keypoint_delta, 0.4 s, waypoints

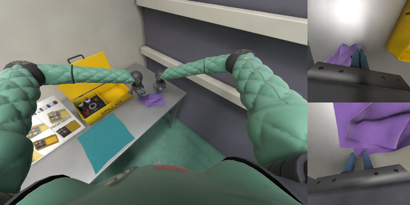R 52 740 690, -2 100 -1, -97 -2 -26, 23. L -118 655 558, 0 100 0, -69 0 73, 2. Base. Head -5 52. Camera 753, 0 79 61, 100 0 0

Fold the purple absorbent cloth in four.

R492502496490500497510500503 L500500500503500497497500503 B500500500
